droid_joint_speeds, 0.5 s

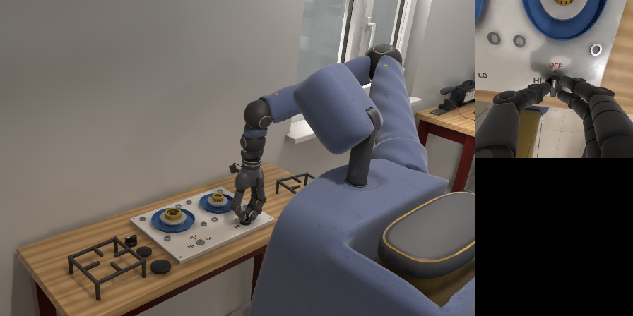R joints 125 46 -127 129 -67 11 -106, 603 -257 36, 1 1 -100, 5 -100 -1, 13, tips 0 -17 175, 15 19 178, -15 18 178. Torso joints 623. Base. Camera -396 716 871, 67 -62 -41, -66 -75 6

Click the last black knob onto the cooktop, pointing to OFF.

[0.03, 0.00, 0.03, 0.00, -0.02, 0.04, 0.02, 0.75, 0.000, -0.022, 0.002, 0.000, 0.018, 0.001, 0.000, 0.016, 0.000, 0.000, 0.000, 0.000, 0.000]
